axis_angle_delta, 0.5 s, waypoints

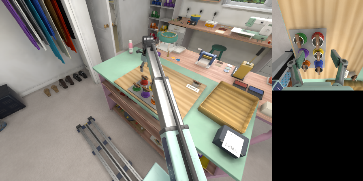R 605 678 188, 0 0 -100, 100 0 0, 80. Base. Camera 13 225 724, 49 47 -74, 69 -73 0

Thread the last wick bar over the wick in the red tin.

position: 0.0 0.0 0.3; rotation: -0.75 0.66 0.02 0.1; gripper: 9.6
base: 0.0 0.0 0.0
